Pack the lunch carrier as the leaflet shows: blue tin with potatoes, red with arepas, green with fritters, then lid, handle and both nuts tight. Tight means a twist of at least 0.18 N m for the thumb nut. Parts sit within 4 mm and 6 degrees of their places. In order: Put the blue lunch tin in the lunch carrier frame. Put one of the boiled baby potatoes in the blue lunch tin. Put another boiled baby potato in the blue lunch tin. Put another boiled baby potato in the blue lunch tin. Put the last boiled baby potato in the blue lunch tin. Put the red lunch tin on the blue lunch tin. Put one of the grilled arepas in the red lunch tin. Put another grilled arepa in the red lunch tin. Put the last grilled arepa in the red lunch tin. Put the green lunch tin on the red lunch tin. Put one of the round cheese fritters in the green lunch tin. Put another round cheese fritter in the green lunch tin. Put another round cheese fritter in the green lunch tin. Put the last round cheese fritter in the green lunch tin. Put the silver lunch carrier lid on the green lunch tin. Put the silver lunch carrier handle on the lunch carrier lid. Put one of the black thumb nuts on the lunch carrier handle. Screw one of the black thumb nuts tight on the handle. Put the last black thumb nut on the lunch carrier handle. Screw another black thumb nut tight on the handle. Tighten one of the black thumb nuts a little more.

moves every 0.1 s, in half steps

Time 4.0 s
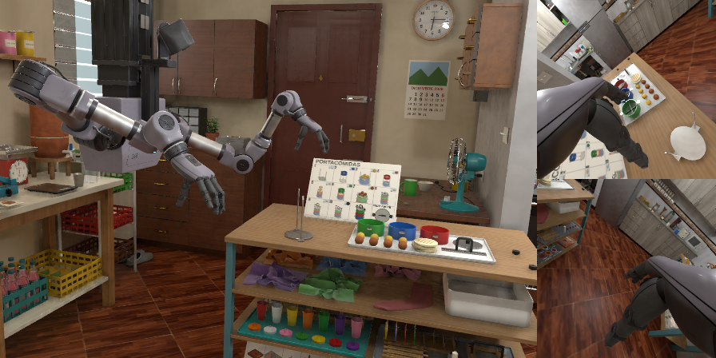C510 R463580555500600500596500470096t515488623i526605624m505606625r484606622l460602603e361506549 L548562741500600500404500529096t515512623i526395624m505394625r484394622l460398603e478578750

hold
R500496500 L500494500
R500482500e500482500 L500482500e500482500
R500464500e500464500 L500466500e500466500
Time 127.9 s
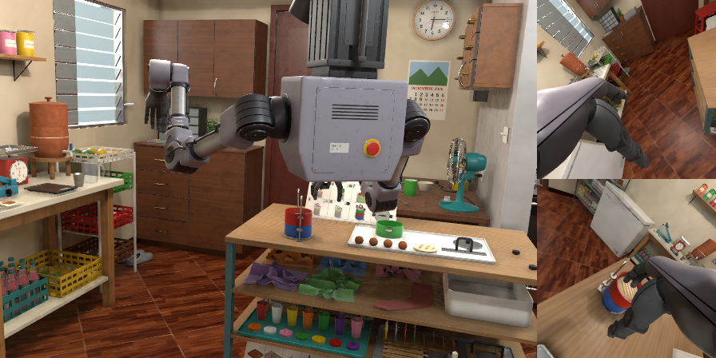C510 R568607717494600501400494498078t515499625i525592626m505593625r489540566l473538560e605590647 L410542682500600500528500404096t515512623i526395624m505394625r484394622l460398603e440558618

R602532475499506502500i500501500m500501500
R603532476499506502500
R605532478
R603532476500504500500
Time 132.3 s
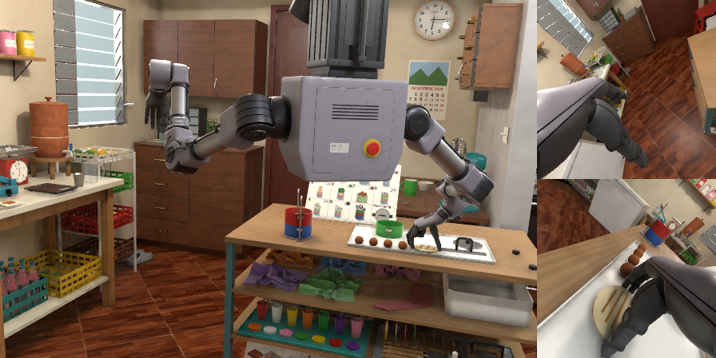C510 R655646697492600502401491514084t516476618i523576626m505576626r489540566l473538559e667573622 L410542682500600500528500404096t515512623i526395624m505394625r484394622l460398603e440558618

Rt499500500i499491500m500490499
Rt500507504i499490500m500491500
Ri499489498m500491499
Rm500490498
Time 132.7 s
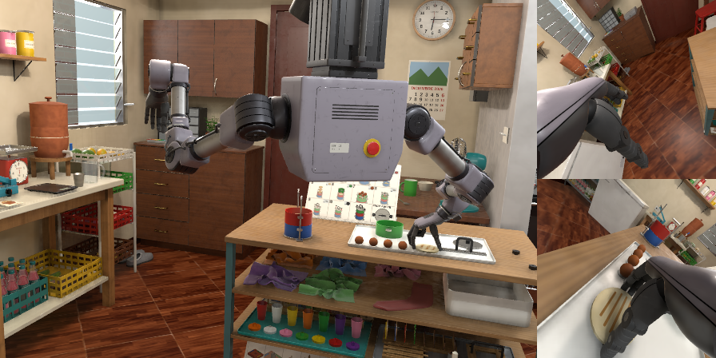C510 R655646697491600502401491514080t516475618i523571627m505570627r489540566l473538559e668573622 L410542682500600500528500404096t515512623i526395624m505394625r484394622l460398603e440558618

hold
Rt500508503
hold
hold
R493478500
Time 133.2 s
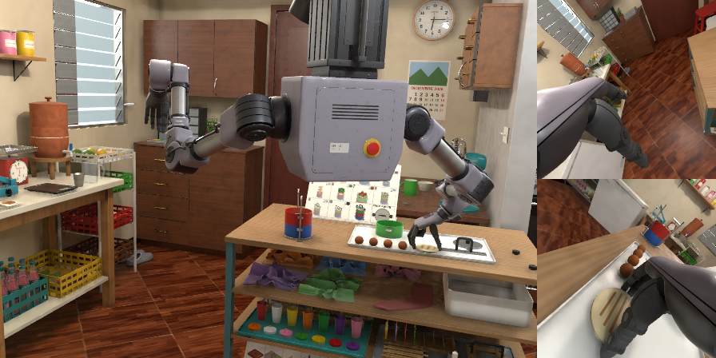C510 R655646697491600502401491514079t517475618i523570626m505569627r489540566l473538559e668573622 L410542682500600500528500404096t515512623i526395624m505394625r484394622l460398603e440558618

R481454504
R452444513499498502500
R419450519498496506500
R399458523500496507500
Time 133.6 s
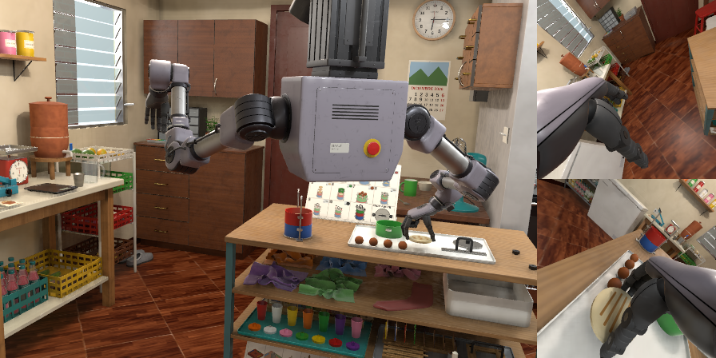C510 R646636699490599501401490513079t517475618i523570626m505569627r489540566l473538559e670570621 L410542682500600500528500404096t515512623i526395624m505394625r484394622l460398603e440558618

R398460525500496507500
R397458526500496507500
R397460526500496507500
R398460525500496507500
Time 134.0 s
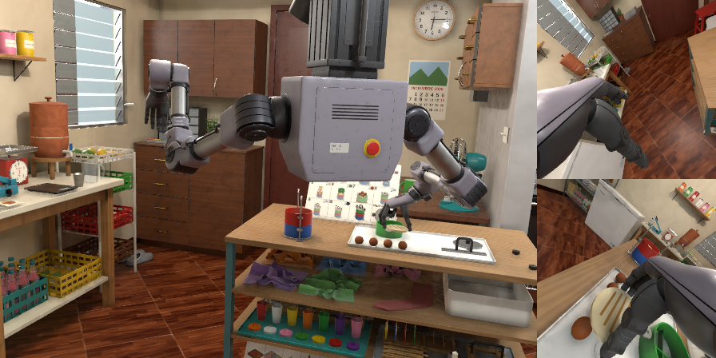C510 R624628705485599501402485510079t517475618i523570626m505569627r489540566l473538559e662577625 L410542682500600500528500404096t515512623i526395624m505394625r484394622l460398603e440558618

R398460525502496508500
R401460524503496507500
R401462524501494506500
R398462525500494507500
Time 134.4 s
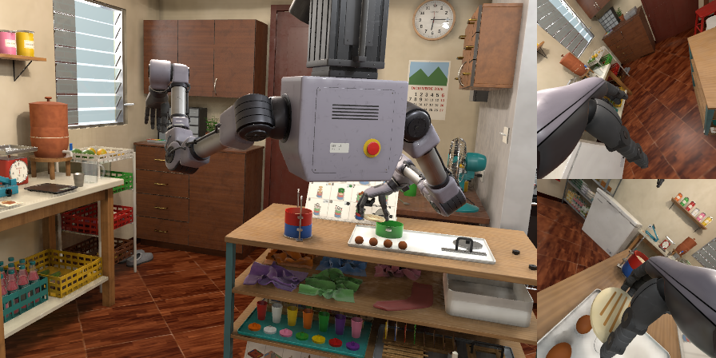C510 R603620710481598501402480506079t517475618i523570626m505569627r489540566l473538559e648586632 L410542682500600500528500404096t515512623i526395624m505394625r484394622l460398603e440558618

R398460525500496507500
R398460525501496506500
R397460526501496506500
R400460526501496506500
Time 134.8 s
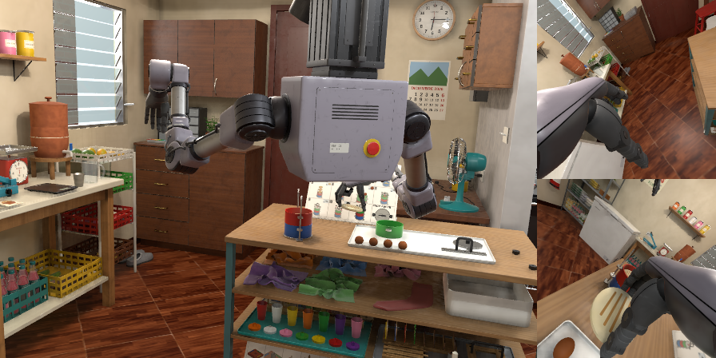C510 R581611715476597501403476503079t517475618i523570626m505569627r489540566l473538559e629590641 L410542682500600500528500404096t515512623i526395624m505394625r484394622l460398603e440558618

R398460525499496504500
R397460524500496507500
R398460525500496507500
R401460524501496506500
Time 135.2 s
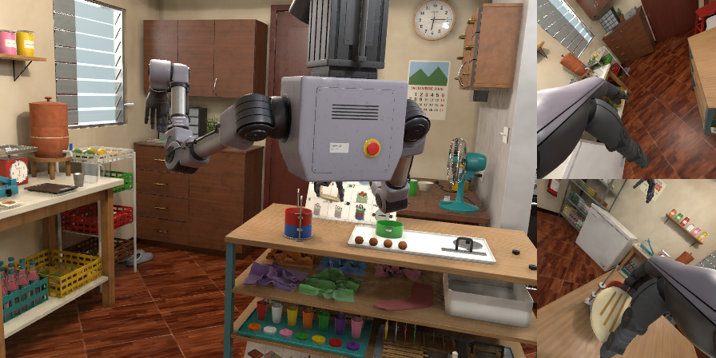C510 R560603721472596499404472500079t517475618i523570626m505569627r489540566l473538559e608589649 L410542682500600500528500404096t515512623i526395624m505394625r484394622l460398603e440558618

R398458525501496506500
R401462524501496506500
R403470525501496506500
R422510519
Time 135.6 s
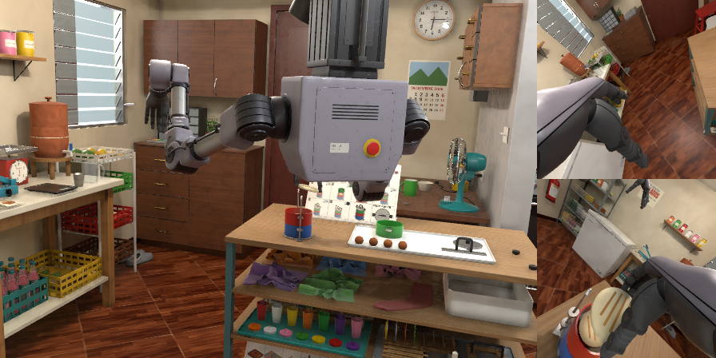C510 R539595726468595499405468497079t517475618i523570626m505569627r489540566l473538559e590582655 L410542682500600500528500404096t515512623i526395624m505394625r484394622l460398603e440558618

R452552510501498503500
R478566504
R493552503
R500528500
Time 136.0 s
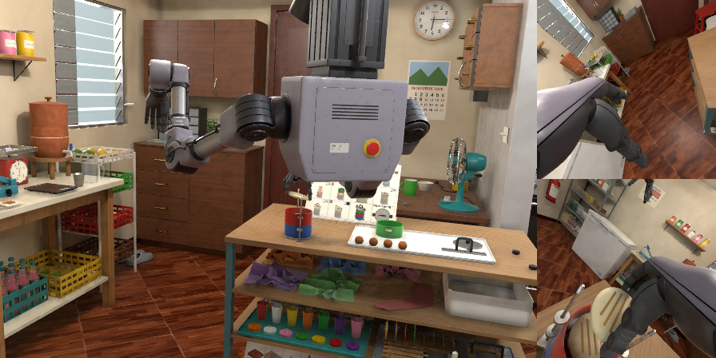C510 R532606728467594498406467496079t517475618i523570626m505569627r489540566l473538559e586581655 L410542682500600500528500404096t515512623i526395624m505394625r484394622l460398603e440558618

hold
hold
hold
hold
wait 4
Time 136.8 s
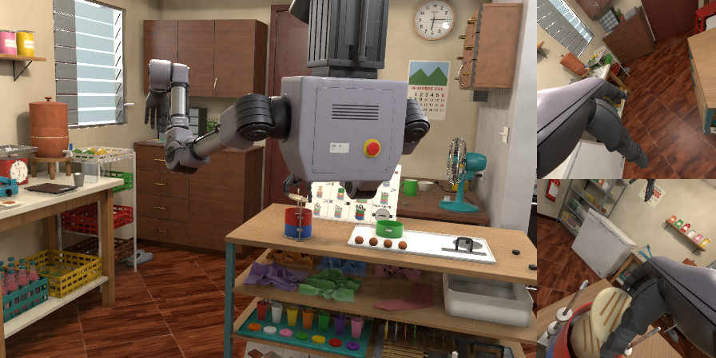C510 R532607728467594499406466496079t517475618i523570626m505569627r489540566l473538559e586581655 L410542682500600500528500404096t515512623i526395624m505394625r484394622l460398603e440558618

R502518501
R502538501502500501500
R503548499
R500546500
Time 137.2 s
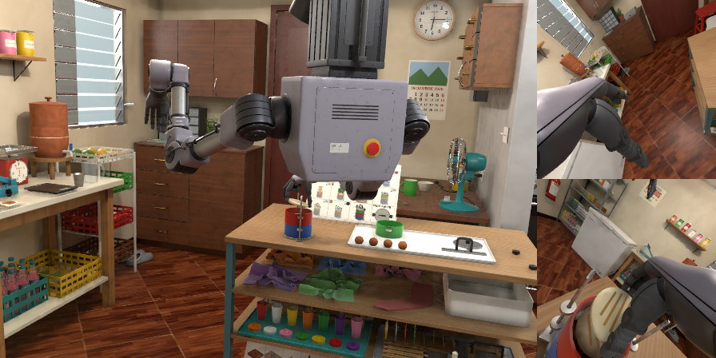C510 R532614728466594499406466496079t517475618i523570626m505569627r489540566l473538559e586582654 L410542682500600500528500404096t515512623i526395624m505394625r484394622l460398603e440558618

R500544500
R500538500
R500522500
R500508500500502500500
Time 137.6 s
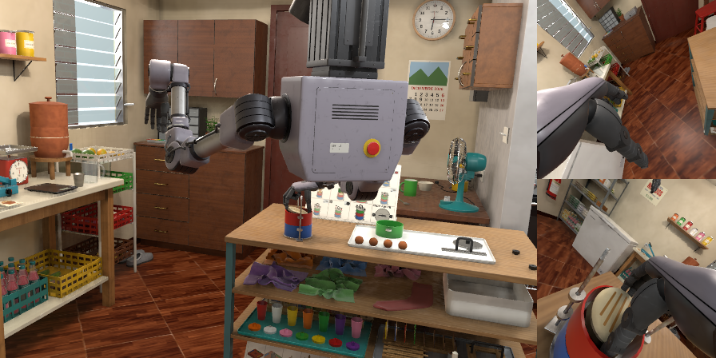C510 R532621728466594499406466496079t517475618i523570626m505569627r489540566l473538559e586582654 L410542682500600500528500404096t515512623i526395624m505394625r484394622l460398603e440558618

R500500500
hold
Rt500501500i501508500m500508500
Ri501510500m500509500
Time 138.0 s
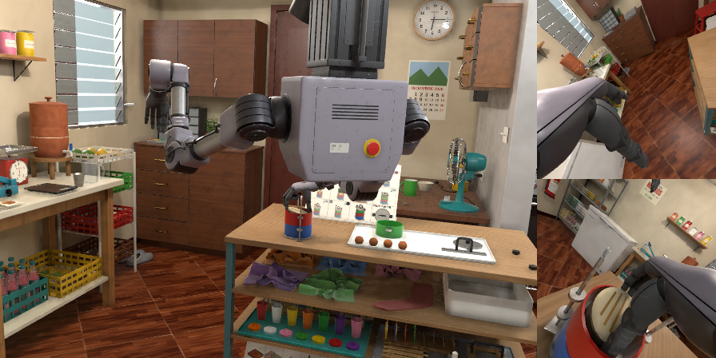C510 R532621728466594499406466497080t517476618i523572626m505570627r489540566l473538559e586583653 L410542682500600500528500404096t515512623i526395624m505394625r484394622l460398603e440558618

Ri501510500m500508499
Rt500499500i501507499m500508499
Rt500499500i500501499m500503499
Ri500498499
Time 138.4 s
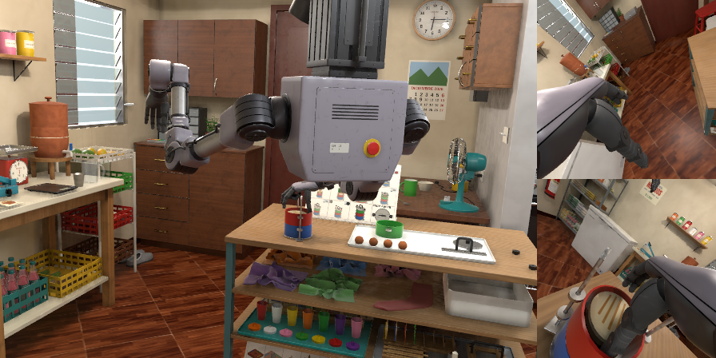C510 R532621728466594499406466497090t517475618i524581625m505580626r489540566l473538559e586583653 L410542682500600500528500404096t515512623i526395624m505394625r484394622l460398603e440558618

Ri500497500m500498500
Rm500499500
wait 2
R500484500
R500466500
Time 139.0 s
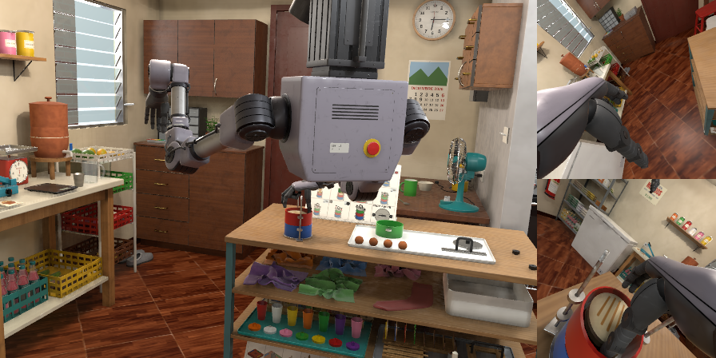C510 R532619728466594499406466497089t517475618i523579626m505579626r489540566l473538559e586583653 L410542682500600500528500404096t515512623i526395624m505394625r484394622l460398603e440558618

R500462500
R500470500
R500484500
hold
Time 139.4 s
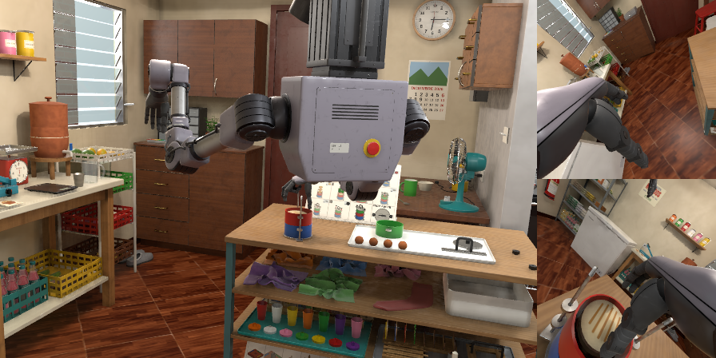C510 R532614728466594499406466497089t517475618i523579626m505579626r489540566l473538559e586582654 L410542682500600500528500404096t515512623i526395624m505394625r484394622l460398603e440558618

R500500500
hold
R498500499t499514505i501512500m500512500
R492504497500500490500t498520507i501516500m500516500
R483512496501500481500i502516499m500516499
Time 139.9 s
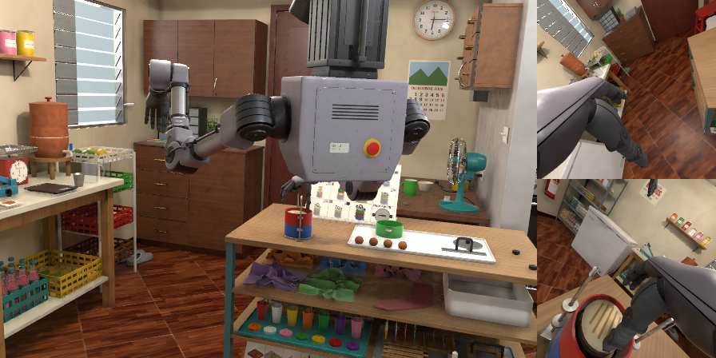C510 R532614727468595499405468497087t516487622i524590626m505590626r489540566l473538559e585582653 L410542682500600500528500404096t515512623i526395624m505394625r484394622l460398603e440558618

R473516494502500472500t499505502i501511500m500513499
R472520491501500467500t500496499i501508500m500511500
R474522492502500470500t500494499i500505500m500508500
R480524494503498475500i500504499
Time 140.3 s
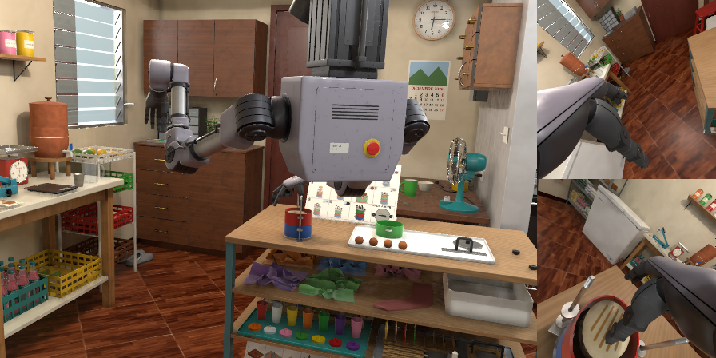C510 R527618726488599500401488497096t515490623i526603625m505605626r489540566l473538559e575579653 L410542682500600500528500404096t515512623i526395624m505394625r484394622l460398603e440558618

R489524495500498486500
R496522499
R500516500
R501506498
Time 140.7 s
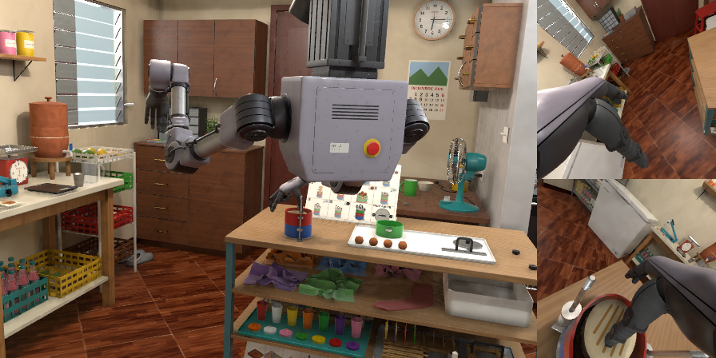C510 R526623726495600499400495496096t515487623i526605624m505606625r489540566l473538559e572577653 L410542682500600500528500404096t515512623i526395624m505394625r484394622l460398603e440558618

R506502499
R510504500
R514504500
R513502499
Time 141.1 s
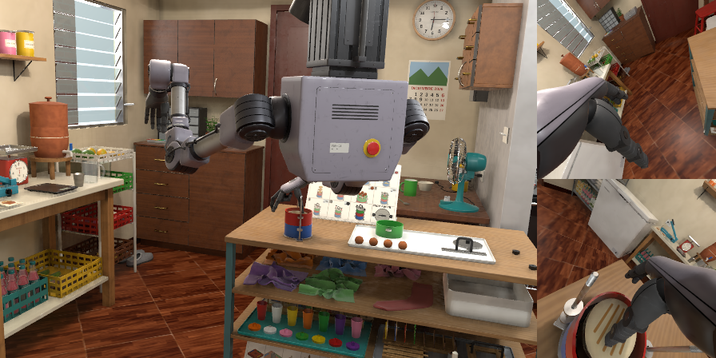C510 R527623726495600500400495496096t515488623i526605624m505606625r489540566l473538559e573578653 L410542682500600500528500404096t515512623i526395624m505394625r484394622l460398603e440558618

R510502500
R506500499
R503490499
R503480499
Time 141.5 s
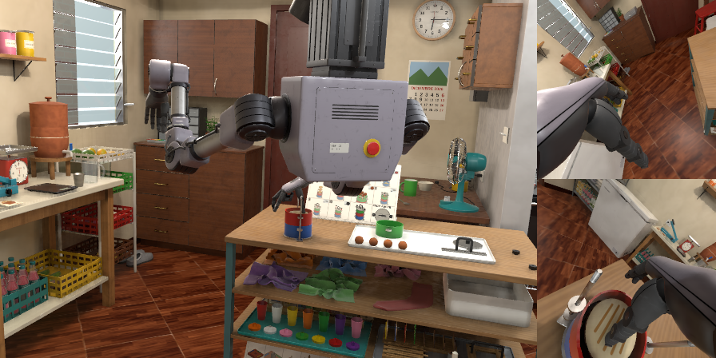C510 R529622725495600499400495496096t515488623i526605624m505606625r489540566l473538559e573578652 L410542682500600500528500404096t515512623i526395624m505394625r484394622l460398603e440558618

R502474501
R500476500
R500486500
hold
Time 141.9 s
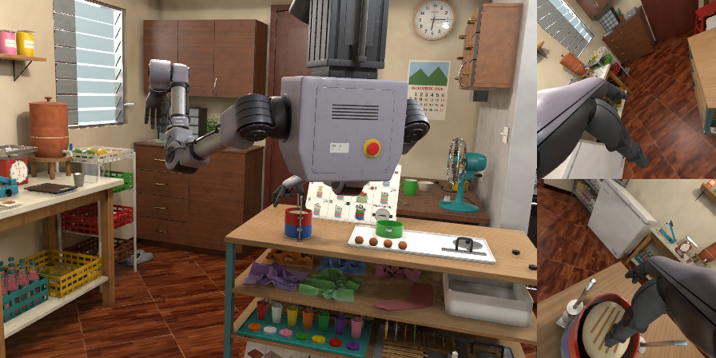C510 R529618725494600500400494496096t515488623i526605624m505606625r489540566l473538559e573578653 L410542682500600500528500404096t515512623i526395624m505394625r484394622l460398603e440558618

hold
hold
R491510503
R483520508
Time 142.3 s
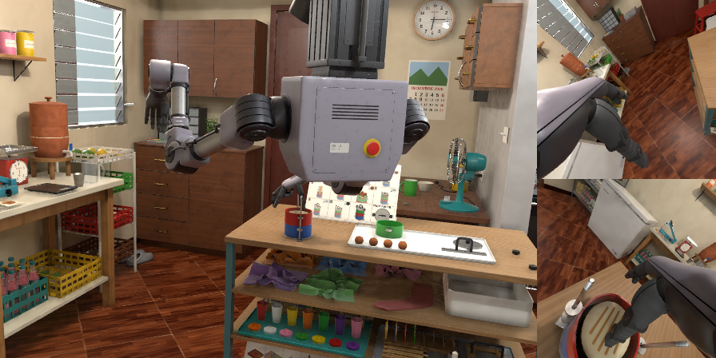C510 R528619726494600499400494496096t515488623i526605624m505606625r489540566l473538559e573578653 L410542682500600500528500404096t515512623i526395624m505394625r484394622l460398603e440558618

R485522504
R494520501
R500514500
hold
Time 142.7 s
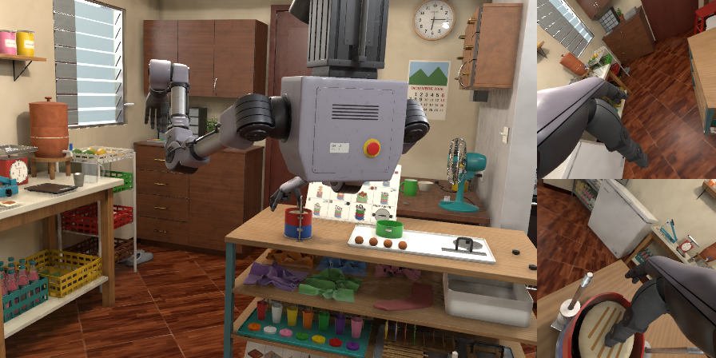C510 R526622726494600499400494496096t515488623i526605624m505606625r489540566l473538559e572576654 L410542682500600500528500404096t515512623i526395624m505394625r484394622l460398603e440558618

R504500501
R509500501
R513500502
R512500501
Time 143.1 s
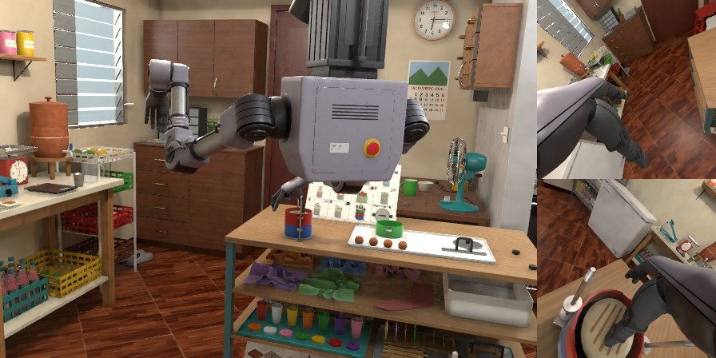C510 R528622727494600500400494496096t515488623i526605624m505606625r489540566l473538559e573577654 L410542682500600500528500404096t515512623i526395624m505394625r484394622l460398603e440558618

R508500498
R503498499
R500484500
R493470500502502501500
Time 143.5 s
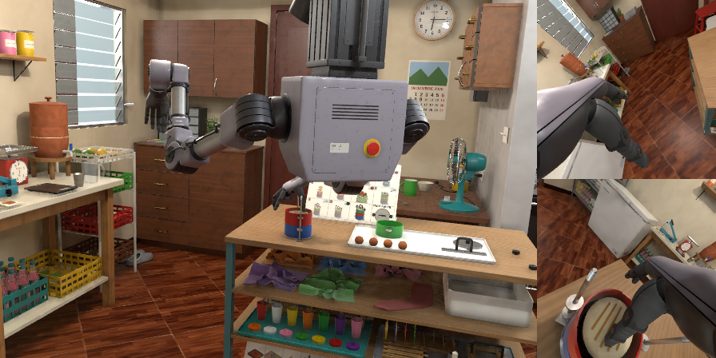C510 R529620727494600500400494496096t515488623i526605624m505606625r489540566l473538559e574577654 L410542682500600500528500404096t515512623i526395624m505394625r484394622l460398603e440558618

R474470499500502507500
R458482498498500513500
R448488498499498516500
R445492496500500517500
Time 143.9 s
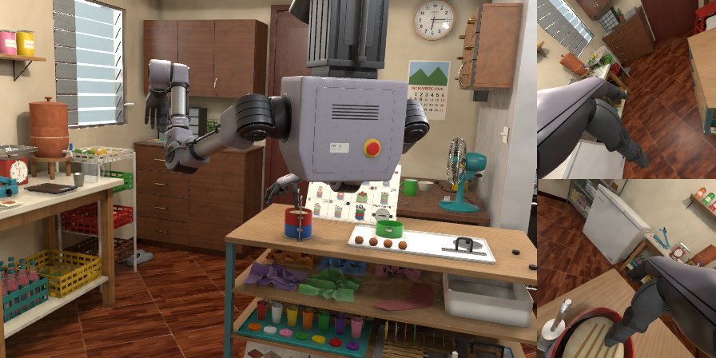C510 R520616726485599499401485496096t515488623i526605624m505606625r489540566l473538559e572576654 L410542682500600500528500404096t515512623i526395624m505394625r484394622l460398603e440558618

R452496496500500514500
R465502498500500510500
R482502502501500506500
hold
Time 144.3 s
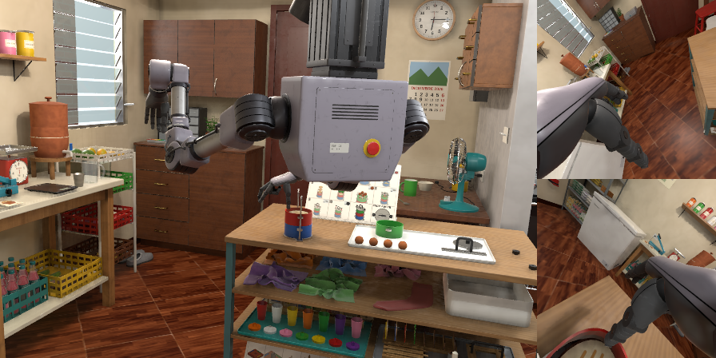C510 R513616726479598499402479496096t515488623i526605624m505606625r489540566l473538559e569574654 L410542682500600500528500404096t515512623i526395624m505394625r484394622l460398603e440558618

R500500500
hold
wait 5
R522506500
R539514500
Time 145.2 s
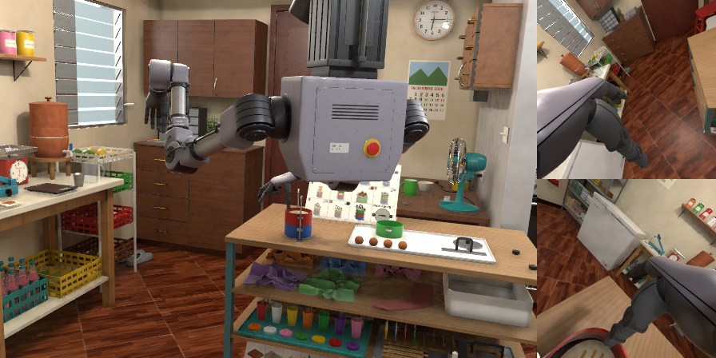C510 R514616726479598500402479496096t515488623i526605624m505606625r489540566l473538559e570575653 L410542682500600500528500404096t515512623i526395624m505394625r484394622l460398603e440558618

R533522501
R514524500
R503516499
hold
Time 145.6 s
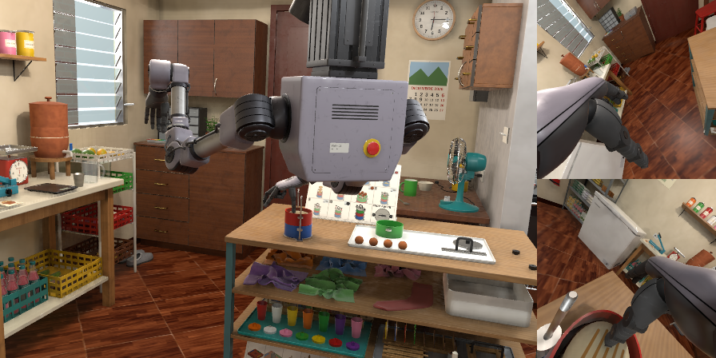C510 R519620726479598500402479496096t515488623i526605624m505606625r489540566l473538559e573577653 L410542682500600500528500404096t515512623i526395624m505394625r484394622l460398603e440558618

R507504500
R512504501
R514504500
R514504500
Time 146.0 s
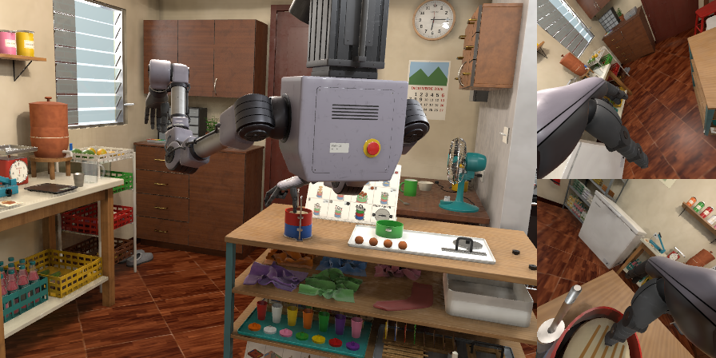C510 R520620726480598500402480496096t515489623i526605624m505606625r489540566l473538559e574578653 L410542682500600500528500404096t515512623i526395624m505394625r484394622l460398603e440558618

R510504500
R506502499t500498499
R501490498
R496480499
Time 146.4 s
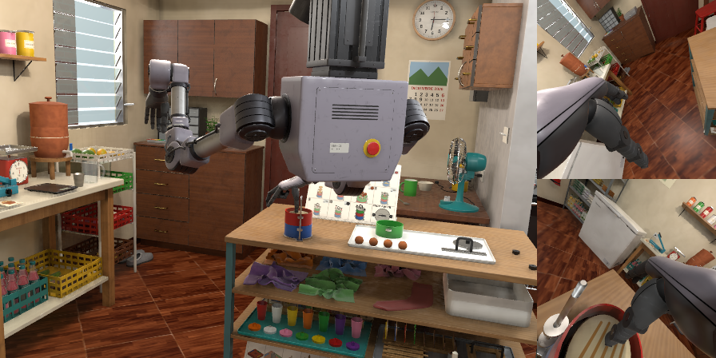C510 R522620726480598499402480496096t515488623i526605624m505606625r489540566l473538559e575578653 L410542682500600500528500404096t515512623i526395624m505394625r484394622l460398603e440558618

R478478500
R462488498t500500501
R461496497
R468498497
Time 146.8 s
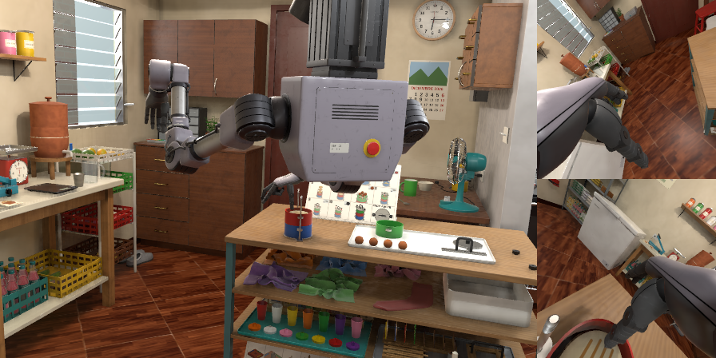C510 R516617726479598499402479496096t515487623i526605624m505606625r489540566l473538559e571576653 L410542682500600500528500404096t515512623i526395624m505394625r484394622l460398603e440558618

R483500500
hold
R500500500
hold
hold
